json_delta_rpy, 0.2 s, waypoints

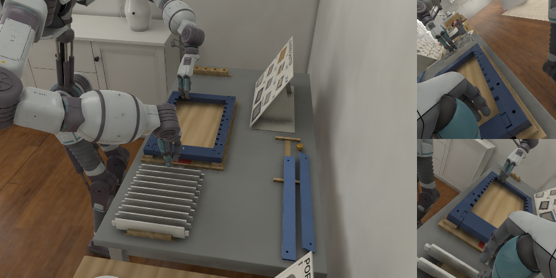R 459 -329 890, 0 -6 -100, 0 100 -6, 13, tips 22 41 153, 30 75 154, 6 74 155. L 403 200 864, 4 -1 -100, 0 100 -1, 51, tips 21 -22 153, 29 -92 154, 6 -93 154. Base. Camera 758 -1328 1736, -13 80 -59, 99 16 0

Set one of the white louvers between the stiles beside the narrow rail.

{"right": {"position": {"x": 0.3, "y": 0.9, "z": -4.6}, "rotation": {"roll": 0.1, "pitch": -0.4, "yaw": -0.3}, "grip": 0.07, "thumb": {"thumb_x": 0.0, "thumb_y": 4.0, "thumb_z": -1.0}, "index": {"index_x": 0.0, "index_y": -3.0, "index_z": -1.0}, "middle": {"middle_x": 0.0, "middle_y": -2.6, "middle_z": -0.9}}, "left": {"position": {"x": -5.9, "y": 16.3, "z": 44.0}, "rotation": {"roll": -0.2, "pitch": -0.6, "yaw": -0.1}, "grip": 0.42, "thumb": {"thumb_x": 0.4, "thumb_y": -0.4, "thumb_z": 0.1}, "index": {"index_x": 0.0, "index_y": -0.2, "index_z": 0.6}, "middle": {"middle_x": 0.0, "middle_y": -0.3, "middle_z": 0.0}}, "base": {"forward": 0.2, "left": 0.4, "turn_left": 0.0}}
